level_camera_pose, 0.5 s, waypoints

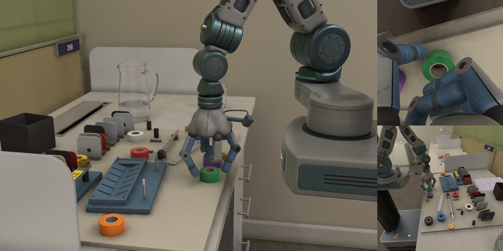R 50 437 1084, 1 100 0, -95 1 -32, 59, tips 0 -39 157, -18 0 123, 0 39 157, 22 0 94. Base. Camera 480, 0 29 96, 100 1 0
R512609521501600500405501468059t500500500i500500500m500500500r500500500 B500500500

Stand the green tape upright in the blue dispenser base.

R512611521501600500405500468053t500504500i493500488m500496500r502500504
